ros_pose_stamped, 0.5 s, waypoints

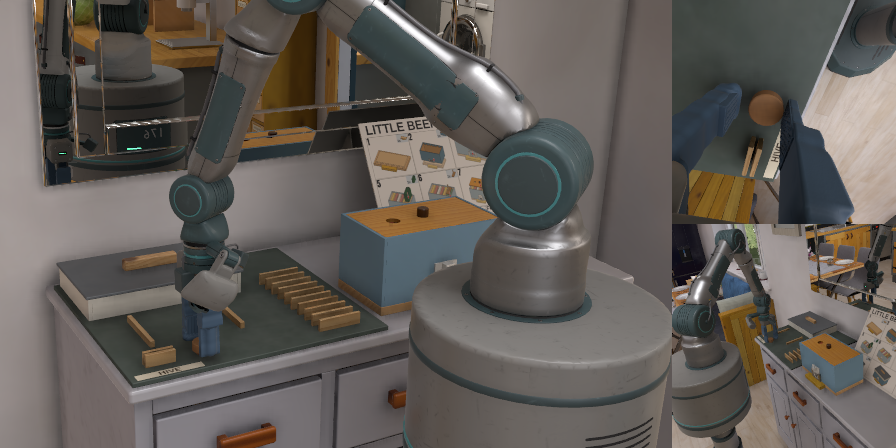R 422 298 29, -5 -1 -100, -100 -2 5, 46. Base. Camera -911 869 748, 81 -48 -33, -50 -86 3
pose: {position: {x: 0.4221, y: 0.2982, z: 0.0294}, orientation: {x: 0.715, y: -0.699, z: -0.017, w: 0.022}}
gripper: {position: 0.0460}
base: {forward: 0.0000, left: 0.0000, turn_left: 0.000}

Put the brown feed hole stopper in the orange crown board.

pose: {position: {x: 0.4216, y: 0.2979, z: 0.0290}, orientation: {x: 0.712, y: -0.702, z: -0.017, w: 0.021}}
gripper: {position: 0.0270}
base: {forward: 0.0003, left: 0.0005, turn_left: -0.001}
